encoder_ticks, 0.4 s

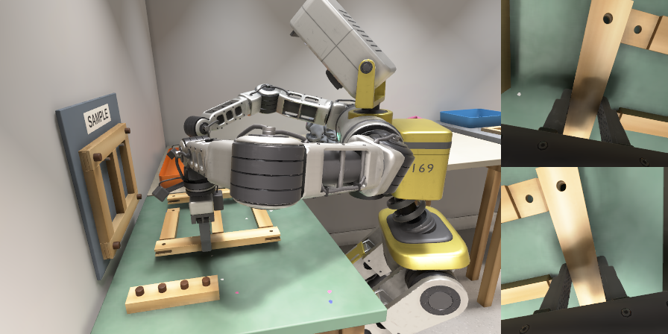R joints 106 9 -110 72 -69 79 -142, 502 -16 36, 0 0 -100, 35 -94 0, 35. L joints 112 55 -113 113 100 -81 75, 407 235 36, 0 0 -100, 35 -94 0, 35. Torso joints 268. Base. Camera 166 802 408, 21 -92 -32, -98 -21 -5
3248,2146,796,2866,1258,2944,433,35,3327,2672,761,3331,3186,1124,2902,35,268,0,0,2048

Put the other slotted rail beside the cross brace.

3224,2143,785,2867,1240,2921,438,25,3297,2668,752,3332,3158,1151,2914,0,268,0,0,2048
